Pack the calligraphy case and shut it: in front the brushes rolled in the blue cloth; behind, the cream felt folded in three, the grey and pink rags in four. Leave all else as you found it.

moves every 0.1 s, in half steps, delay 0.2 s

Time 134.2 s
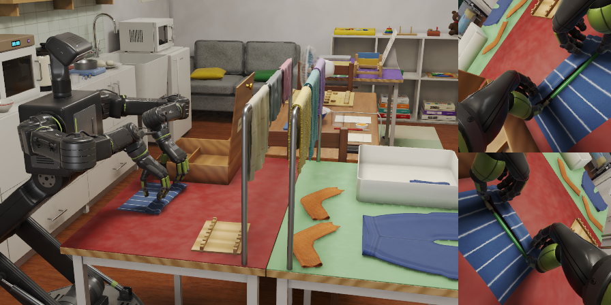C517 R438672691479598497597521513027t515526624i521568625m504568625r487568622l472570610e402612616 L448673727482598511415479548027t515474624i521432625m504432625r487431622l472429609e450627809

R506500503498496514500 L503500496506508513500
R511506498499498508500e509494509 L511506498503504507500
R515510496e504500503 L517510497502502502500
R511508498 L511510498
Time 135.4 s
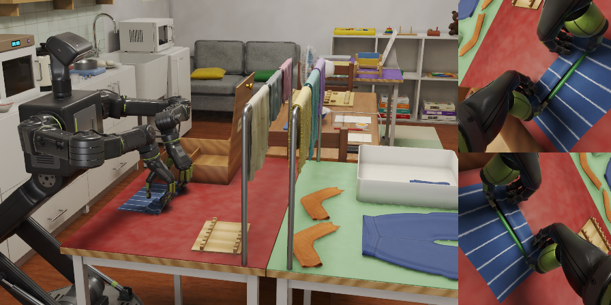C517 R440676692466594495593534515030t515525624i521569625m504570625r487570622l472571610e405613619 L449677726472594519423466553029t515475624i521431625m504431625r487430622l472428609e450628806

R485498504 L485498504
R487498504 L485498504
R487498504 L487498504e500494500
R489498502 L489498502e500496500
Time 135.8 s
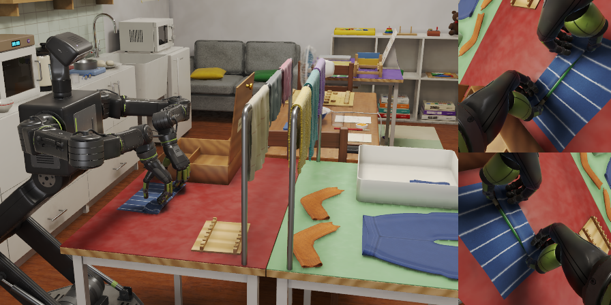C517 R437676692466594495593534515030t515525624i521569625m504570625r487570622l472571610e404613619 L447677727472594519423466553029t515475624i521431625m504431625r487430622l472428609e450628807

R492498501 L491498503e500498500
Le500500500
hold
hold
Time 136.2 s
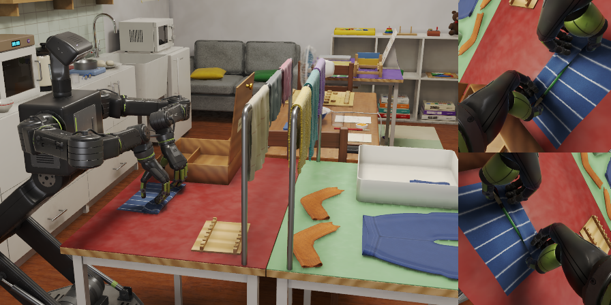C517 R436676692466594495593534515030t515525624i521569625m504570625r487570622l472571610e404613618 L445677727472594519423466553029t515475624i521431625m504431625r487430622l472428609e450628807

hold
hold
R498498502
hold
hold
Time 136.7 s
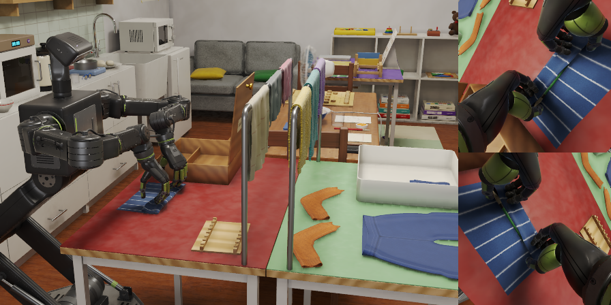C517 R436676692466594495593534515030t515525624i521569625m504570625r487570622l472571610e404613618 L445677727472594519423466553029t515475624i521431625m504431625r487430622l472428609e450628807

R498494500 L500494500
R500490500 L502490498
R500488500 L506488499
R502488500 L511490498
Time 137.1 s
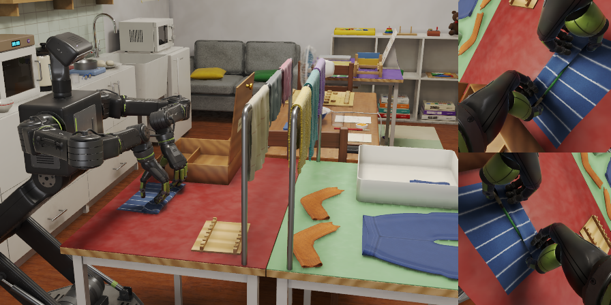C517 R436675692466594495593534515030t515525624i521569625m504570625r487570622l472571610e404613618 L445676727472594519423466553029t515475624i521431625m504431625r487430622l472428609e450627807

R506492499 L514494498
R510498500 L517498497
R508502499 L515500496
R506504499 L511502498
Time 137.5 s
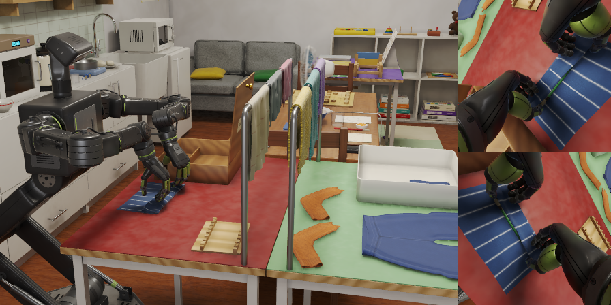C517 R438674692466594495593534515030t515525624i521569625m504570625r487570622l472571610e404612619 L449675726472594519423466553029t515475624i521431625m504431625r487430622l472428609e450627807

R502506498 L504506499
R498508500 L500510500
R496506501 L498508500
R496504501 L496506501
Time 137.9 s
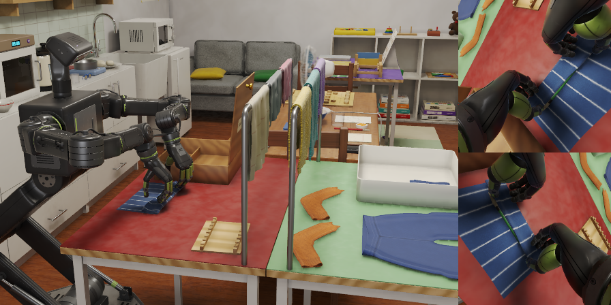C517 R438676692466594495593534515030t515525624i521569625m504570625r487570622l472571610e404613619 L450677726472594519423466553029t515475624i521431625m504431625r487430622l472428609e450628806

R496502501
R493498503 L491502503
R491498503 L489502504i500498501
R489498502 L487500504
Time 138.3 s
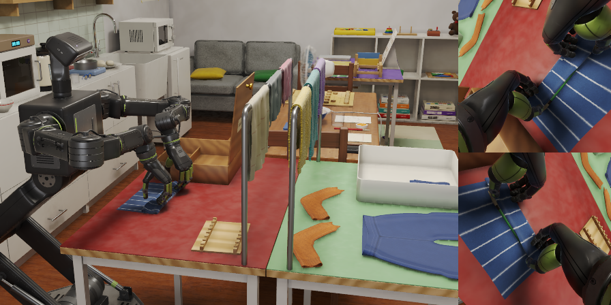C517 R437676692466594495593534515030t515525624i521569625m504570625r487570622l472571610e404613619 L449677726472594519423466553028t515475624i521433625m504431625r487430622l472428609e450628806

R487498504 L485500504i500497501
R485498504 L483500505i500496501
R485498504 L483500505
R485498504 L483500503m500499501
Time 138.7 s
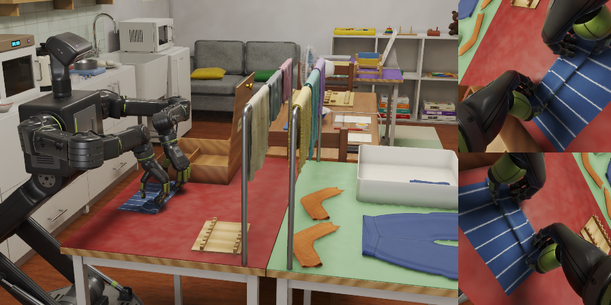C517 R435676693466594495593534515030t515525624i521569625m504570625r487570622l472571610e404613618 L446677727472594519422466553029t515475624i521431626m504431625r487430622l472428609e450628807

R485498504498500500500 L483500503
R486500502 L483500503i500498500
R485500504 L483500505
R485500504i500501501 L485500506
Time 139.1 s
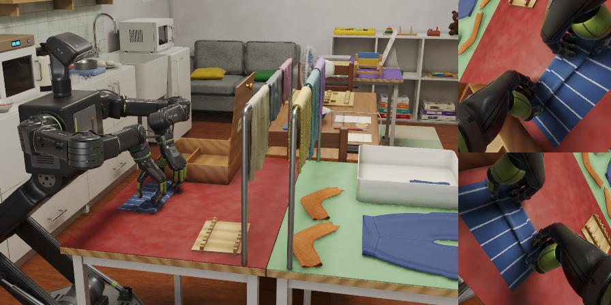C517 R432676693467594494593534515030t515525624i521569625m504570625r487570622l472571610e404613618 L443677727472594519422466553030t515475624i521431626m504431626r487430622l472428609e450629807

R485500504 L485502504
R485500504 L485502504
R485500504 L483500503
R485500504m500500501 L483500503
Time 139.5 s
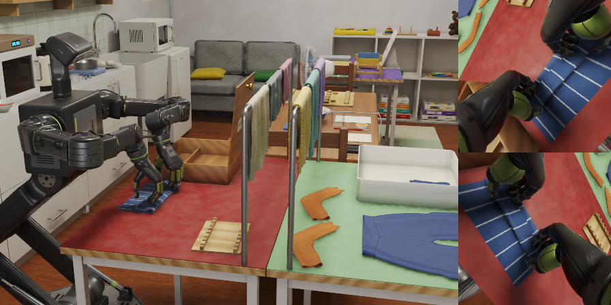C517 R429676694467594494593534515030t515525624i521569626m504569625r487570622l472571610e404613618 L440678728472594519423466553029t515475624i521430625m504431625r487430622l472428609e450629807

R488500502i501501500 L485502504
R489502502 L489502502
R492502501 L491500503i501500500m500499500
R494500501i500502500 L494500501i500501500e500496498
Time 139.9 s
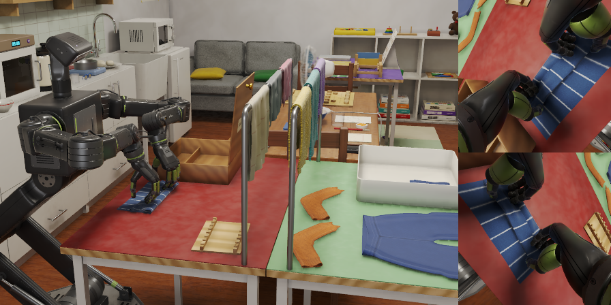C517 R427677695467594494593534515029t515525624i521568625m504569626r487570622l472571610e404614618 L438678729472594519423466553030t515475624i521429626m504431625r487430622l472428609e450629807

Le502490502
hold
Ri500503500m500501499 Li500501499
Li500502499
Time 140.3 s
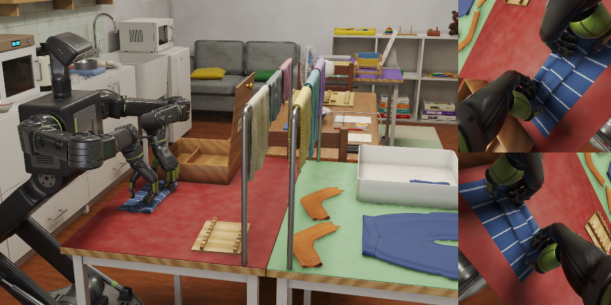C517 R426677695467594494593534515029t515525624i521568625m504569625r487570622l472571610e404614618 L437678729472594519423466553030t515475624i521430626m504431625r487430622l472428609e450628807

hold
Ri500502501 Lm499498500
Rm500500501 Li500500501m499498501
hold
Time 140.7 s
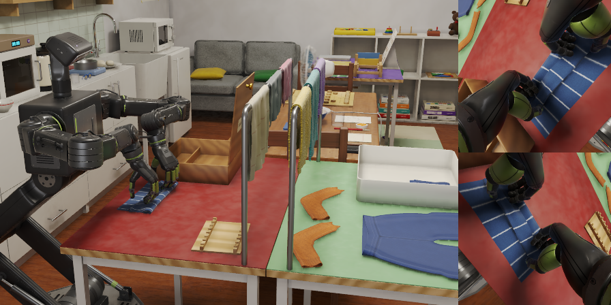C517 R426677695467594494593534515030t515525624i521569625m504569624r487570622l472571610e404614618 L437678729472594519423466553029t515475624i521431625m504431625r487430622l472428609e450628807

hold
Ri499503501
hold
Lm500498500
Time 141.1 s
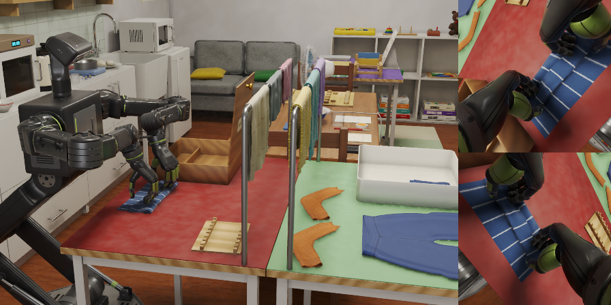C517 R426677695467594494593534515029t515525624i521569625m504569625r487570622l472571610e404614618 L437678729472594519423466553029t515475624i521431626m503431625r487430622l472428609e450628807

Li500500499
Ri500503500 Lm501498500
R498502500 Lm501498501
Ri501503500
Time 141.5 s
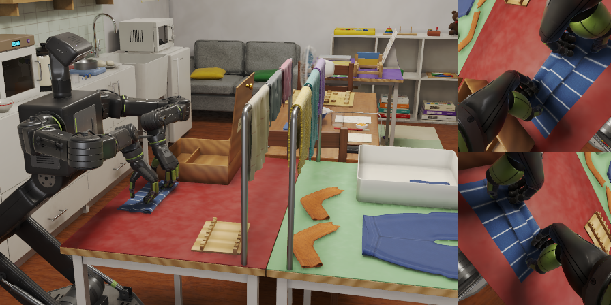C517 R426677695467594494593534515030t515525624i520569626m504569625r487570622l472571610e404614618 L437678729472594519423466553029t515475624i521431625m504431625r487430622l472428609e450628807

hold
hold
R498498500t500501500i500502501m500499500r500499500l500499500 L498498500i500499501m500499501r500501500l500501500
R502490498500500498500t500503500i500499500r500494500l500495500 L502490500498500498500t500498500m499500500r500505500l500505500
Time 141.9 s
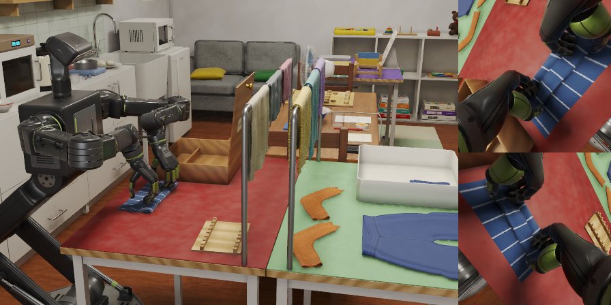C517 R426677695467594494593534515029t515525624i521569625m504569625r487570622l472571610e404614618 L437678729472594519423466553029t515475624i521431625m504431625r487430622l472428609e450628807

R507482497501502494500t501507498i500497499m500498499l500494500 L506480501497498495500t501493499i500503500m500502500
R509478495502502490500t500502500i500497500m500499500r500495500 L510476502495498491500t500499500i500502499m500501499r500505500l500505500
R513480496502502488500t500506499i500496500m500498500l500497500 L512478500494498489500t501495499i500505499m500503499r500503500l500503500
R515486496502502486500t499501501m500496500r500501500l500500499 L514484498492500487500t500501500i500501500m500501500
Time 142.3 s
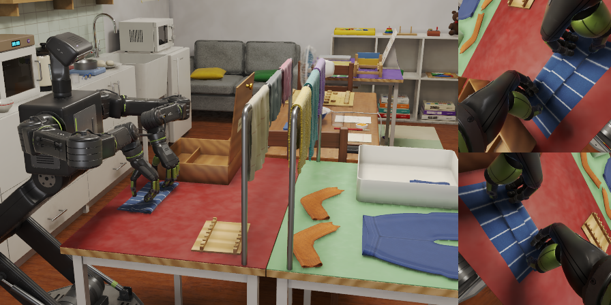C517 R428673694471596495595529514023t516529623i521567625m504567625r487564622l472566610e403612617 L439675729476596516421471553024t515471624i521433625m504432625r487436622l472434609e450627808

R515492494503500484500t500502500i500498500m500499500r500499500l500499500e487494490 L515490496490500486500t500495499i500503500m500502500
R513496496503500484500t500500501i500497500m500496500 L512494498492500489500t499499501i500503501m500504501
R509496497502500486500t500502500m500499500r500498500l500499500 L508496499493500491500r500501500l500501500
R504498499502500490500m500497500 L504498501495500491500t500501501i500501500m500502500
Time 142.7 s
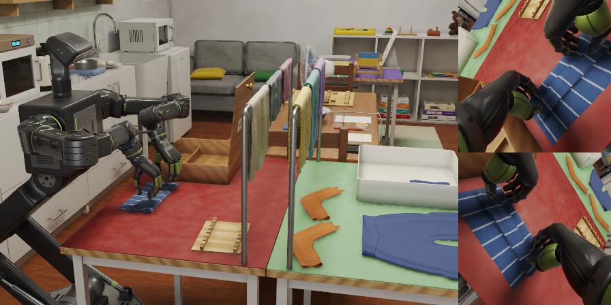C517 R432672693482598497597518514017t515531624i521563625m504564625r487563622l472565609e401611616 L443673728485598510418482555018t515469624i521436626m504435625r487437622l472435609e449626810

R502498498501500494500t500504499i500497499m500499500 L502498500495500493500t501496499i500503499m500502499
R502498500t500499500i500501500m500501500 Lt500501500i500501500m500501500
Rt500505499i500497500m500499500 Lt500495499i500504500m500502500
Rt501510497i500495499m500497499 Lt501490497i500506498m500503499
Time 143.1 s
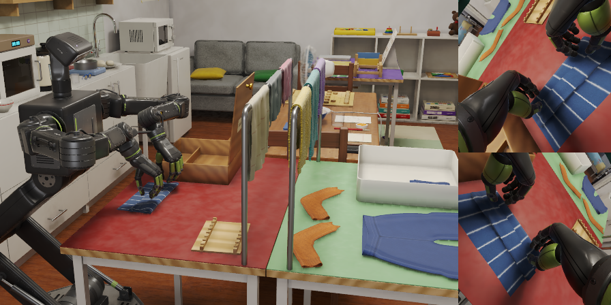C517 R433672693486599498598514515014t515533624i521561625m504563625r487562622l473564609e400612615 L443673728488599508418486555015t515468624i521438625m504438625r487438622l472436609e449627812

Rt501515495i500492497m500496498 Lt502485495i500509497m500504498
Rt500495502i500502501m500500501 Lt500504501i500498500m500500501
R500498500m500501501 L502498500t499509503m500498501 B499500500
R504498499 L504498499i500494502m500498501 B497500500
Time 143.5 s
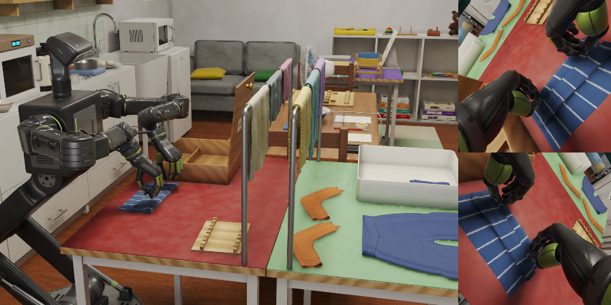C517 R433672693486599498598514515005t516539623i521558625m504561625r487562622l473564609e400612615 L443673728488599508418486555005t516461622i521443624m504440625r487438622l472436609e449627812

R506498499i500502500 L506498499 B496500500
R509498497 L509498497 B494500500
R515498496 L515498496 B492500500
R517498497 L517498497 B490500500
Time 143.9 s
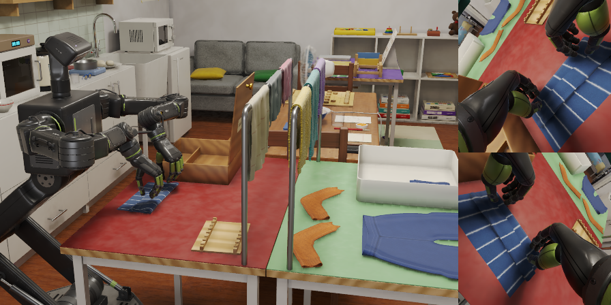C517 R433672693486599498598514515014t515533625i521561625m504561625r487562622l473564609e398612615 L444673728488599508418486555014t515467624i521438625m504439625r487438622l472436609e447627812

R519498497 L519498497 B489500500
R521498495 L521498495 B488500500
R523498494 L525498494 B486500500
R525498494 L525498494 B485500500
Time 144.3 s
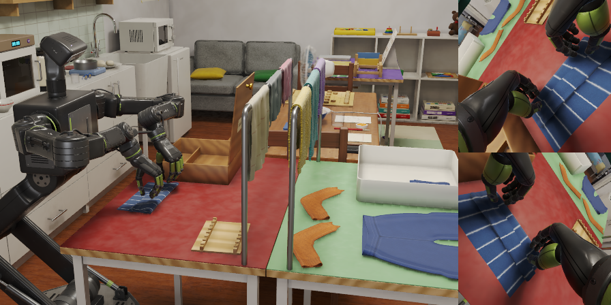C517 R433672693486599498598515515014t515533625i521561625m504561625r487562622l473564609e394612616 L444673728488599508418486555014t515468624i521438625m504439625r487438622l472436609e442627813

R527498494 L527498494 B485500500
R529498495 L527498494 B485500500
R530498493 L529498495 B484500500
R530498493 L529498495 B484500500
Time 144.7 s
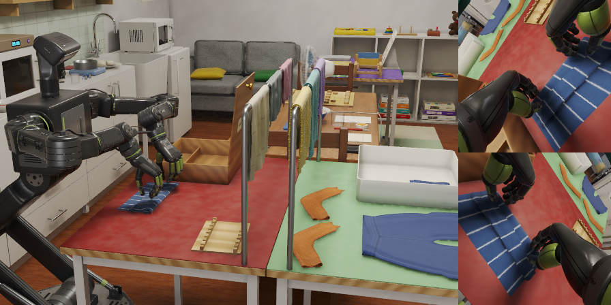C517 R433672693486599498598514515014t515533625i521561625m504561625r487562622l473564609e388613618 L444673728488599508418486555014t515468624i521438625m504439625r487438622l472436609e436627814

R527498494 L528496492500500500500 B484500500
R527498494 L528498492 B484500500
R528498492 L527498494 B484500500
R528498492 L525498494 B485500500
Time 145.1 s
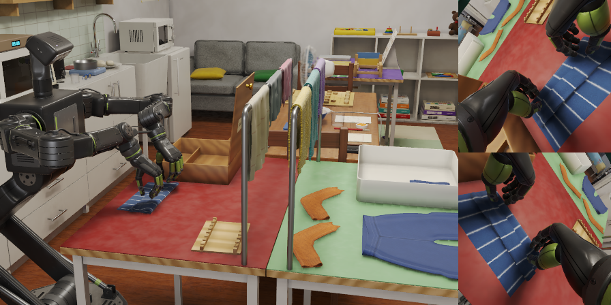C517 R433672693486599498598515515014t515533625i521561625m504561625r487562622l473564609e382613621 L443673728488599508418486555014t515468624i521438625m504439625r487438622l472436609e430627814

R523498496 L523498496 B486500500
R521500495 L523498496 B488500500
R519500495 L521498495 B489500500
R519498497 L517498495 B490500500
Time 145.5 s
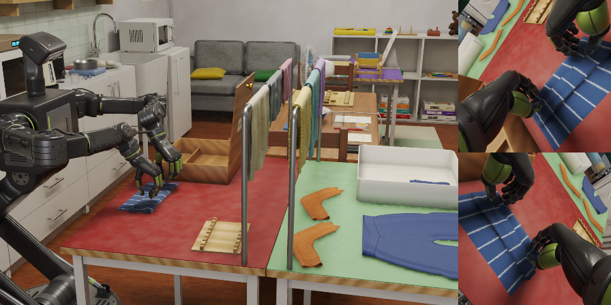C517 R433672693486599498598514515014t515533625i521561625m504561625r487562622l473564609e378613623 L443673728488599508418486555014t515468624i521438625m504439625r487438622l472436609e424627814

R514498498 L513498496 B491500500
R511496498 L508496499 B494500500
R507498497 L508498499 B495500500
R504498499 L506498499
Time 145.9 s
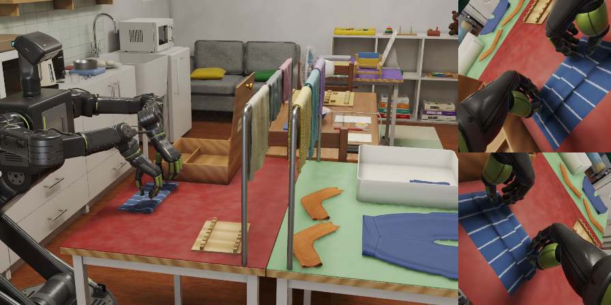C517 R433672693486599498598514515014t515533625i521561625m504561625r487562622l473564609e375614625 L443673728488599508418486555014t515468624i521438625m504439625r487438622l472436609e421627814

hold
R500498500
R500498500
hold
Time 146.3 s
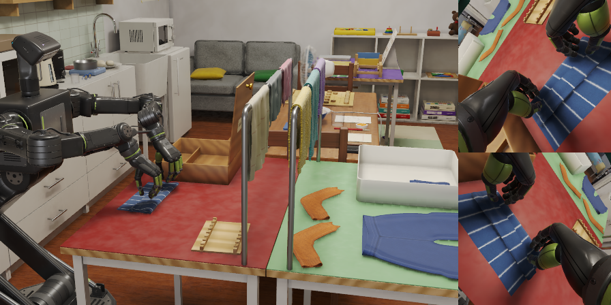C517 R433672693486599498598514515014t515533625i521561625m504561625r487562622l473564609e374614625 L443673728488599508418486555014t515468624i521438625m504439625r487438622l472436609e420627814

hold
R498498498500502498500 L500498502498498500500
R497498495502506498500 L501498504498494500500
R495500493503510496500 L503500507496490497500
